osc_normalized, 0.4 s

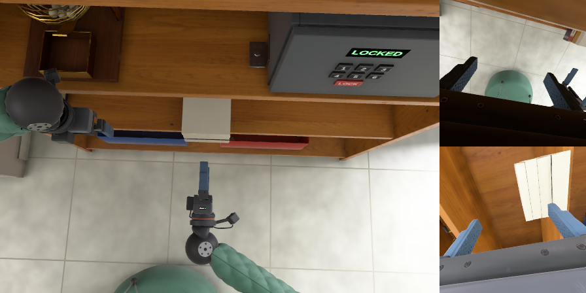R 621 -163 629, 100 1 0, 0 0 -100, 109. L 680 113 791, 0 0 -100, 0 -100 0, 110. Camera 520 -206 1550, 18 1 -98, 3 -100 0

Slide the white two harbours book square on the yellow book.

done
